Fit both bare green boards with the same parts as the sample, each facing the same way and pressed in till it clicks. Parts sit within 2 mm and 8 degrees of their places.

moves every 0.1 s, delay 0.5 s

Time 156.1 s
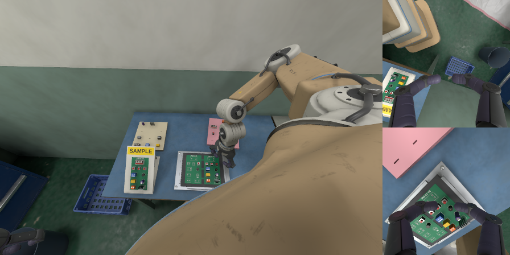C553 R536652322500600500551500414029t500477630i500522630e574552346 L397616242500600500408500462019t500518630i500483630e376522199 E460553

R512498550501555499500e497496502
R511498548501553499500
R511498549501554500500
R511499546501552500500
R511499543501548500500
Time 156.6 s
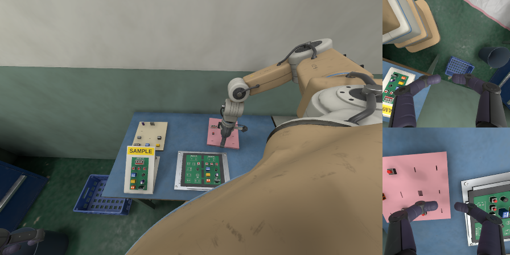C553 R542652350500600499454499411029t500477630i500522630e584549343 L397616242500600500408500462019t500518630i500483630e376522199 E460553

R508500535501539499500
R506502524501527499500
R503502512501515500500
R501500504501506500500
hold
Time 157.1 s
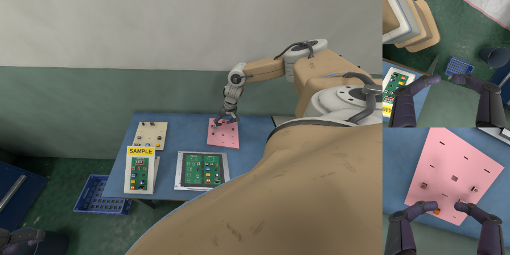C553 R548653375500600499401500487029t500477630i500522630e579550345 L397616242500600499408500462019t500518630i500483630e376522199 E460553

hold
hold
hold
hold
R499498498
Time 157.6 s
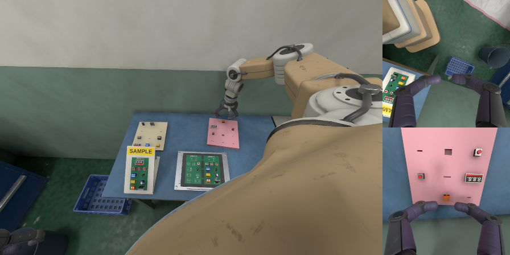C553 R549654383500600500401500515029t500477630i500522630e574552346 L397616242500600499408500462019t500518630i500483630e376522199 E460553

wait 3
Rt500503500i500498500
Rt500507498i500491497
Rt500503499i500496499
Rt500507497i500490495
Rt500500501i500498500
Rt500498502i500503502
Ri500506504
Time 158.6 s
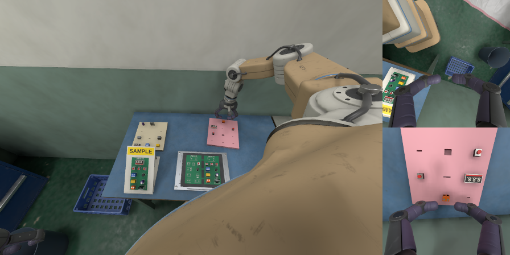C553 R549654382500600500401500515024t500480629i500520630e574552346 L397616242500600499408500462019t500518630i500483630e376522199 E460553

hold
hold
R501505499
R501512500
R500514500
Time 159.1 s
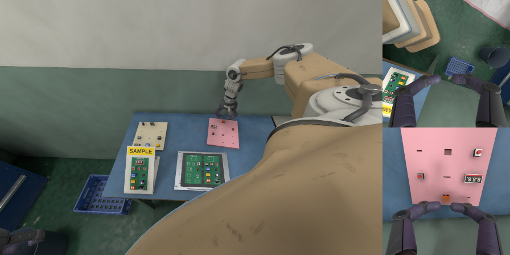C553 R549654382500600500401500515020t500481630i500517630e574552346 L397616242500600499408500462019t500518630i500483630e376522199 E460553

R500513499
R500509498
R500505498
hold
hold
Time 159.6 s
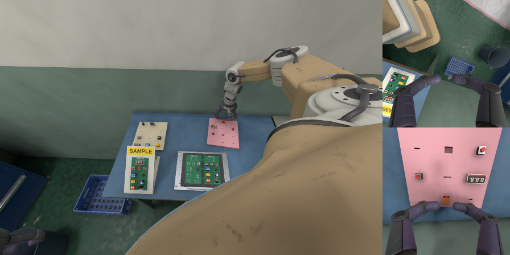C553 R549658383500600500401500515023t500480630i500519631e572555346 L397616242500600499408500462019t500518630i500483630e376522199 E460553

hold
Rt500506500i500495500
hold
Ri500495500
Rt500503500i500495500
Rt500501498i500495497
Rt500508494i500485491
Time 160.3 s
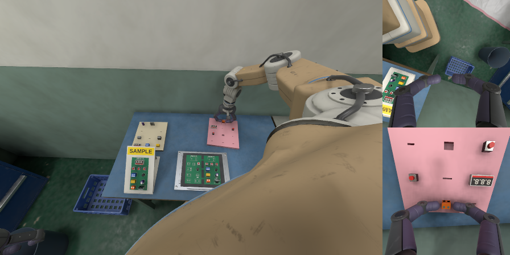C553 R549662383500600500401500515023t500480630i500519631e570557346 L397616242500600499408500462019t500518630i500483630e376522199 E460553

Rt500514490i500477484
Rt500515490i500477483
Rt500516490i500475483
hold
hold
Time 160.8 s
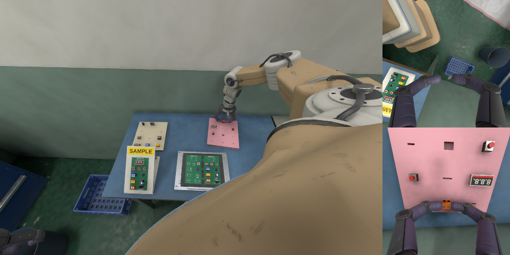C553 R549662383500600500401500515012t500485630i500514631e570557346 L397616242500600499408500462019t500518630i500483630e376522199 E460553

R500488499
R500478498
R498475494
R495478489
R487487476500499500500e506490501
R478494463
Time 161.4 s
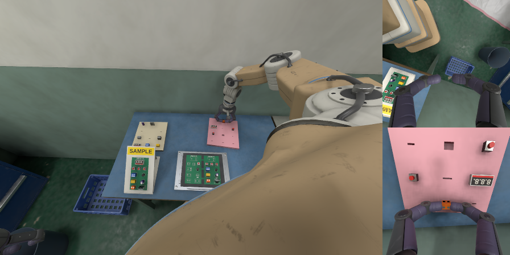C553 R549661383500600500401500514010t500486629i500513630e571556346 L397616242500600499408500462019t500518630i500483630e376522199 E460553

R471498452500498500500
R468499445499498500500
R466498441499498500500
R466498441499498500500
R465499442499498500500
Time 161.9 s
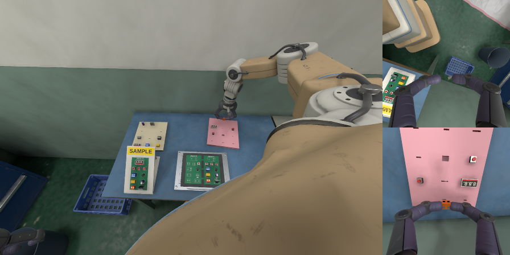C553 R545652376500600501401500514010t500486629i500513630e577550345 L397616242500600499408500462019t500518630i500483630e376522199 E460553

R465499441499498500500e464512506
R466499442500498500500e457513505
R466498442500498500500e450515502
R466499441499498500500e439511498
R465499441499498500500e428502494
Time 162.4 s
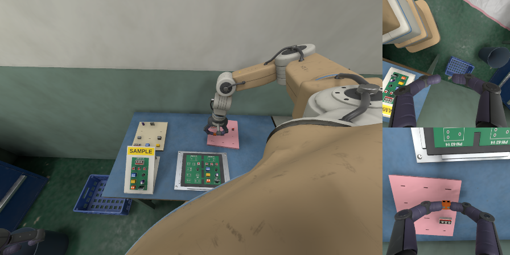C553 R528652347500600500401500510010t500486629i500513630e571555346 L397616242500600499408500462019t500518630i500483630e376522199 E460553

R468498445500498500500e425496487
R472499451500498500500e434498481
R480506464e458507481
R488514478e479513485
R496515490e493511492
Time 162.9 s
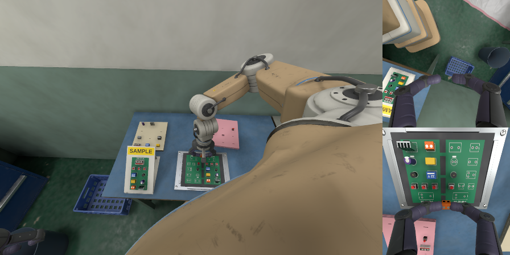C553 R509652316500600500400500506010t500486629i500513630e541560346 L397616242500600499408500462019t500518630i500483630e376522199 E460553

R500512497e501509497
R502506500
R501501500
hold
hold
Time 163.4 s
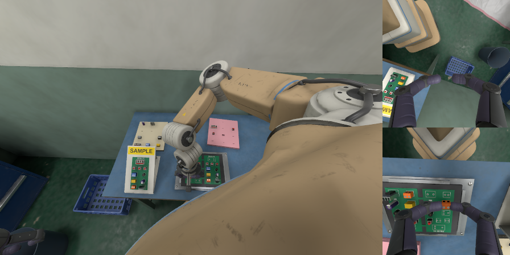C553 R498656297501600500400501504010t500486629i500513630e521564337 L397616242500600500408500462019t500518630i500483630e377522200 E460553

hold
hold
R502499500
hold
R502499500
hold
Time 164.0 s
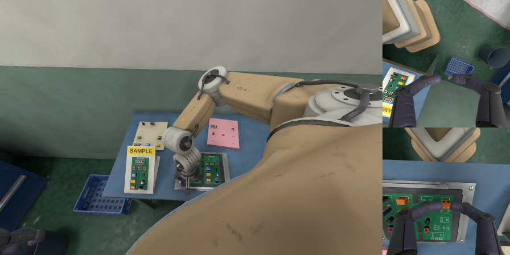C553 R498659296500600500400500504010t500486629i500513630e521565337 L397616242500600500408500462019t500518630i500483630e377522199 E460553

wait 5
R501502500
R502504500
R502503500
R501502500
R501502500
R501503500
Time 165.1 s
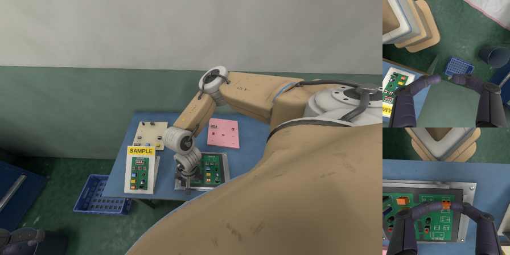C553 R498659296500600500400500504010t500486629i500513630e522565337 L397616242500600500408500462019t500518630i500483630e377522199 E460553

hold
hold
hold
R501502499
R501504499
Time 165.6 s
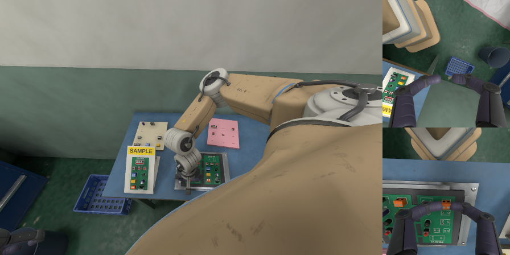C553 R498661297500600500400500504010t500486629i500513630e522567337 L397616242500600500408500462019t500518630i500483630e377522199 E460553

R501506499
R501507499
hold
hold
R502502500
R502500500
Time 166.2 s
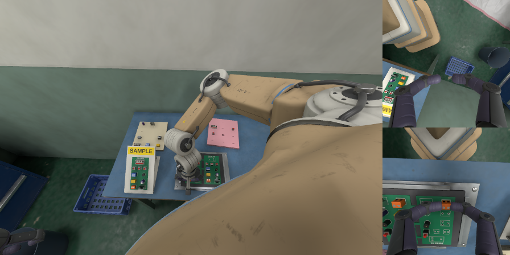C553 R498662297500600500400500504011t500486629i500513629e522567337 L397616242500600500408500462019t500518630i500483630e377522200 E460553

R502499500
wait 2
Rt500513493i500480488
Rt500504498i500492497
Rt500499500i500501500
Rt500497500i500503500
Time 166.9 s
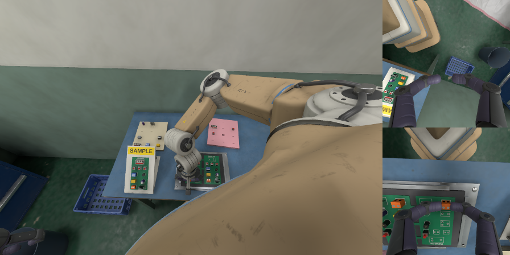C553 R498662297500600500400500504010t500486629i500513630e523567337 L397616242500600500408500462019t500518630i500483630e377522200 E460553

Rt500495500i500505500
R501499499t500483500i500517500
Rt500486500i500517500
Rt500491500i500511500
hold
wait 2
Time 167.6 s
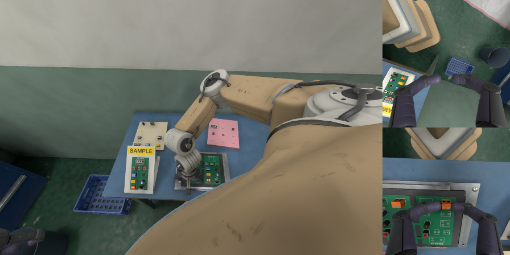C553 R499662297500600500400500504024t500479630i500519630e523567337 L397616242500600500408500462019t500518630i500483630e377522199 E460553

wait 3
R501497500
R501488500
R502480500
R503478504
R506480510
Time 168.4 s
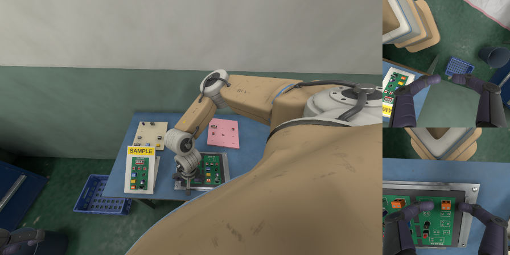C553 R498662297500600500400500504044t500470629i500530630e523567337 L397616242500600500408500462019t500518630i500483630e377522199 E460553

R512488523500501500500
R518495537e536485519
R525499549500502500500e549483520
R528499556500502500500
R529499559500502500500
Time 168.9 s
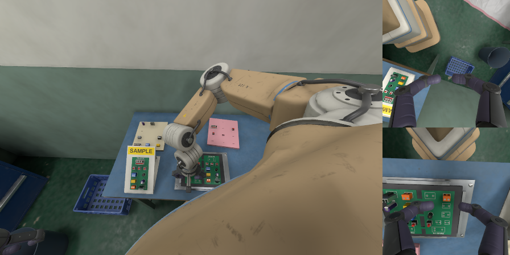C553 R499653299500600500400500504044t500470629i500530630e524561340 L397616242500600500408500462019t500518630i500483630e377522200 E460553

R529499558500503500500
R529499558
R529499559500502500500
R529498559501502500500e525488499
R528498558501502500500
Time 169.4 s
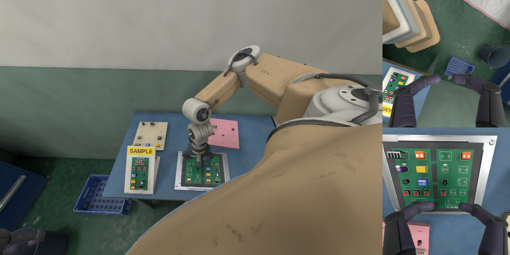C553 R511653324500600500400500507044t500470629i500530630e549553348 L397616242500600500408500462019t500518630i500483630e377522199 E460553

R526498554501502500500
R523499547501502500500
R517501536501502500500
R510503521
R505502509
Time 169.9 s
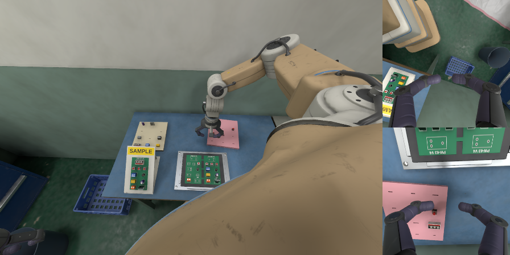C553 R526652357500600499401500511044t500470629i500530630e567547348 L397616242500600500408500462019t500518630i500483630e376522199 E460553

hold
hold
hold
hold
hold
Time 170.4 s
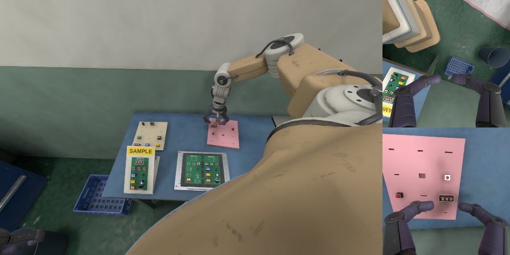C553 R534654373500600500401500514044t500470629i500530630e568548348 L397616242500600499408500462019t500518630i500483630e376522199 E460553

R499498498
R498498498
R499498498
hold
hold
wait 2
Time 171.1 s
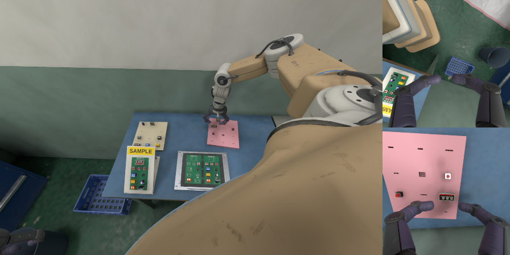C553 R534654373500600500401500514044t500470629i500530630e567548348 L397616242500600499408500462019t500518630i500483630e376522199 E460553

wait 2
R500506499
R500513499500501500500
R500516499
R500515499
R500510498
R501505498
hold
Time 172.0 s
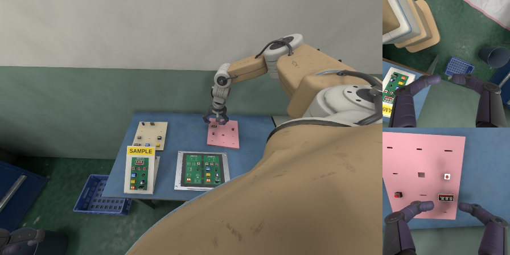C553 R534656373500600500401500514044t500470629i500530630e566550348 L397616242500600500408500462019t500518630i500483630e376522199 E460553

hold
hold
hold
Rt500507501i500495501
hold
